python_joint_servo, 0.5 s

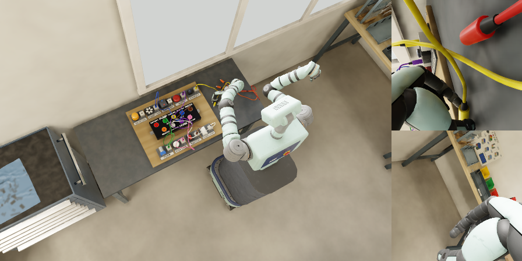R joints 68 4 65 133 -36 -122 8, 269 -521 1058, -25 -4 -97, 17 -99 0, 11, tips 13 23 104, 13 55 105, 5 37 62. L joints 92 -2 -111 43 131 -136 140, 485 68 830, -47 55 -69, -76 -65 0, 10, tips 12 -23 104, 13 -55 105, 5 -36 62. Torso joints 244. Base. Camera -154 722 2694, 26 -22 -94, -47 -88 7
right.servo_j([1.191, 0.076, 1.140, 2.313, -0.629, -2.123, 0.148])
right.gripper.move(0.011)
right.move_thumb(0.013, 0.023, 0.104)
right.move_index(0.013, 0.055, 0.105)
right.move_middle(0.005, 0.037, 0.062)
left.servo_j([1.605, -0.032, -1.940, 0.757, 2.283, -2.378, 2.444])
left.gripper.move(0.010)
left.move_thumb(0.012, -0.023, 0.104)
left.move_index(0.013, -0.055, 0.105)
left.move_middle(0.005, -0.036, 0.062)
torso.move(0.244)
base.move(0.000, 0.000, 0.000)

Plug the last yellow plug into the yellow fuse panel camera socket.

right.servo_j([1.192, 0.076, 1.140, 2.313, -0.629, -2.124, 0.148])
right.move_index(0.013, 0.056, 0.105)
left.servo_j([1.604, -0.030, -1.939, 0.761, 2.280, -2.374, 2.443])
left.gripper.move(0.001)
left.move_thumb(0.013, -0.028, 0.105)
left.move_index(0.014, -0.047, 0.105)
